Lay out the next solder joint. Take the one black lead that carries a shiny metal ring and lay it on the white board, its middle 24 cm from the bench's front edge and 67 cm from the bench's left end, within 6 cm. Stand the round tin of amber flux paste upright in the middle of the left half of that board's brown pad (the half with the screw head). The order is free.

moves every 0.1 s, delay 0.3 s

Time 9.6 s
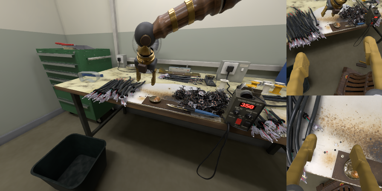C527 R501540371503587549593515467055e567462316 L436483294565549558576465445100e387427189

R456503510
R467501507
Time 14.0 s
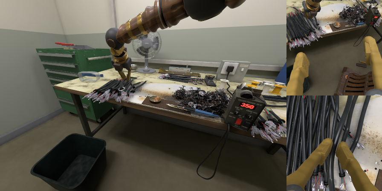C527 R475540386505587550595512470009e533473312 L436483294565549558576465445100e387427189

R512498498501504500500
R522499500501508501500
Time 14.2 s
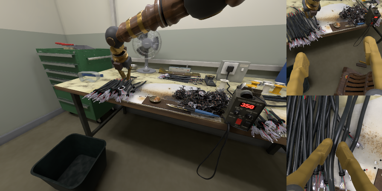C527 R475540386505587549595512470009e533472312 L436483294565549558576465445100e387427189

R535499503501514501500
R544499505501518502500
R551499507501522501500
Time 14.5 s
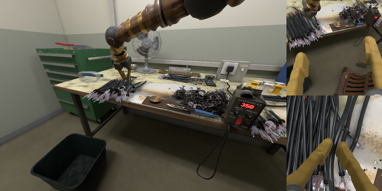C527 R475540386505587550594512469009e534472312 L436483294565549558576465445100e387427189

R554500507501523501500
R556500508501524501500
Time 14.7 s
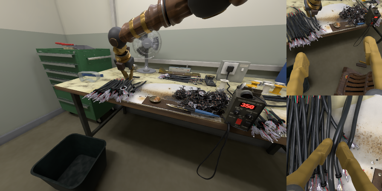C527 R480540387508586550592513463009e537472313 L436483294565549558576465445100e387427189

R555500507501524501500
R553501506501524501500
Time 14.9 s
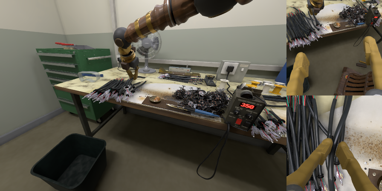C527 R487540389512586549587514453009e540471314 L436483294565549558576465445100e387427189

R549504505501523501500
R544513504501519501500
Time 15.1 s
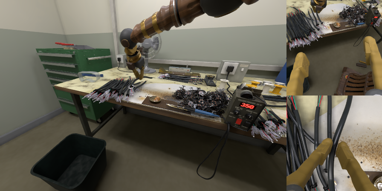C527 R496541391519586547580515442009e544471315 L436483294565549558576465445100e387427189

R537522503501515501500
R526530500501509500500
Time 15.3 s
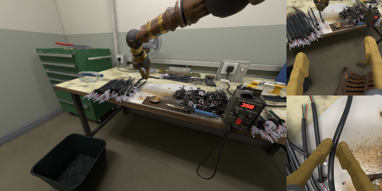C527 R505541392524586545571516431009e547471316 L436483294565549558576465445100e387427189

R515533498
R505530495
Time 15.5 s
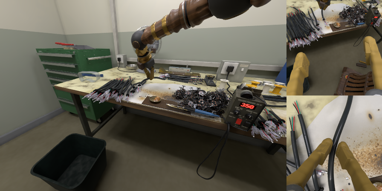C527 R512542394529586542562517423009e549472316 L436483294565549558576465445100e387427189

R502523494
R502513494
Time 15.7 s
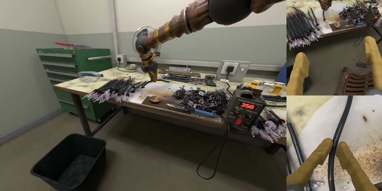C527 R517547395531586540556517419009e550475316 L436483294565549558576465445100e387427189

hold
hold
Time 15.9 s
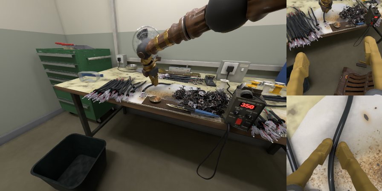C527 R518553395532586540555517418009e548479316 L436483294565549558576465445100e387427189

hold
hold
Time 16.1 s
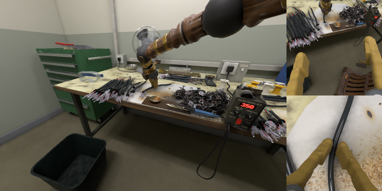C527 R518556395532586540555517419009e547481316 L436483294565549558576465445100e387427189

hold
hold
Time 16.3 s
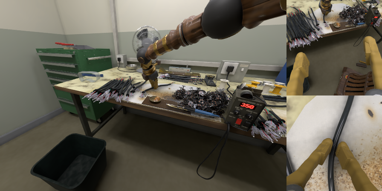C527 R518557395532586540556517419009e547482316 L436483294565549558576465445100e387427189

hold
hold
R502497493500500500513
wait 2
R503498494
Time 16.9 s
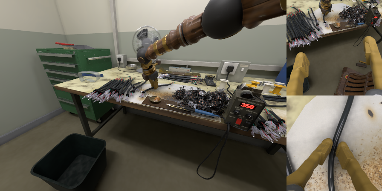C527 R518557395532586540556517419009e547482316 L436483294565549558576465445100e387427189

R501493492
R497483488
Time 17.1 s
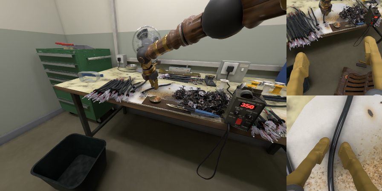C527 R518557395532586540555517419022e547482316 L436483294565549558576465445100e387427189

R494467482
R493452475
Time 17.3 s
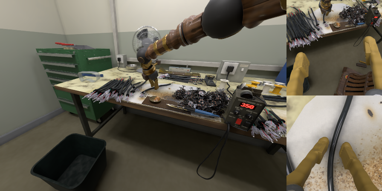C527 R518557395532586540555517419022e547482316 L436483294565549558576465445100e387427189

R496443471
R501440471
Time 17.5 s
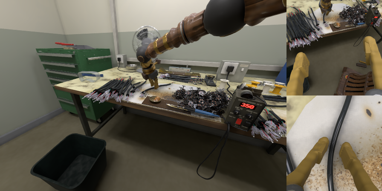C527 R517555394532586540555517418022e548480316 L436483294565549558576465445100e387427189

R505445475500500500500
R506456480
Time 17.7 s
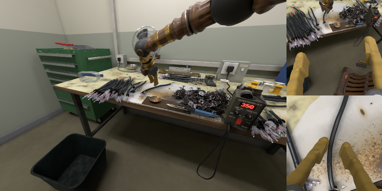C527 R516547390532586540556518419022e551475316 L436483294565549558576465445100e387427189

R505470486
R503483491
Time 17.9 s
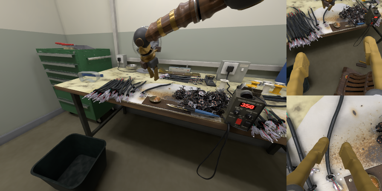C527 R516537386531586541556518419022e556467317 L436483294565549558576465445100e387427189

hold
hold
